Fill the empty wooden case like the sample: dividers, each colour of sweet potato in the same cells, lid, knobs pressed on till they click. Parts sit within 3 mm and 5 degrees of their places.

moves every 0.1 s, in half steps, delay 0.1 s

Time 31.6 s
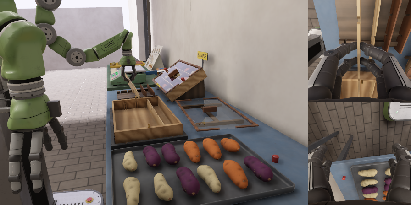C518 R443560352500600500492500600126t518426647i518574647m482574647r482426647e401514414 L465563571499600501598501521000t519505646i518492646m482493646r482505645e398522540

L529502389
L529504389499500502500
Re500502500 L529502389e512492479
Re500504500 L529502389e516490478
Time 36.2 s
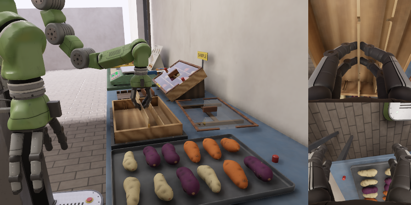C518 R443560352500600500492500600126t518426647i518574647m482574647r482426647e401513414 L487576486496600500598504519000t519505646i518492646m482493646r482505645e419522516

L498512501
L499512502
L498512501
L498514501i500552449m500549452r500454459
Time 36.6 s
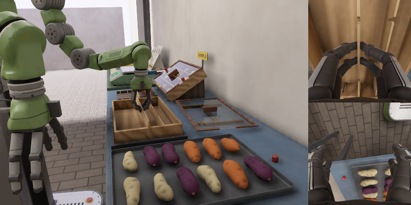C518 R443560352500600500492500600126t518426647i518574647m482574647r482426647e401513414 L487578486496600501598504519000t519505646i518492646m482493646r482505645e419522516

L498514501
L499514502
L499514502
L498512501
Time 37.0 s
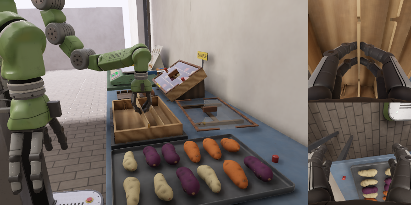C518 R443560352500600500492500600126t518426647i518574647m482574647r482426647e401513414 L487581486496600500598504519000t519505646i518492646m482493645r482505645e418523516

L498512501
L498514501
L499514502
L498512501
